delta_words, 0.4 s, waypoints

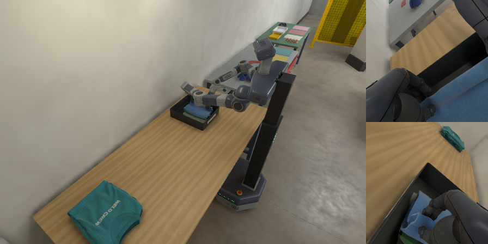R 235 1089 1506, -2 100 -2, -56 -3 -83, 5, tips 17 39 123, 24 59 125, 7 60 125, -10 43 56, -22 42 51. L 90 1090 1604, -2 100 -3, -56 -4 -83, 5, tips 16 -38 124, 24 -59 126, 6 -58 125, -10 -43 56, -22 -42 51. Base. Camera 1987, 0 64 77, 100 0 0

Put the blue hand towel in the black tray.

R right 3 down 9 away 2 tipaway 2 tipright 1 close 5t501517493i498490496m499492496r499500500l500500500 L right 1 down 9 away 3 tipaway 2 tipright 1 close 4t502481492i498512496m500509496r500500500l500500500 B500500500
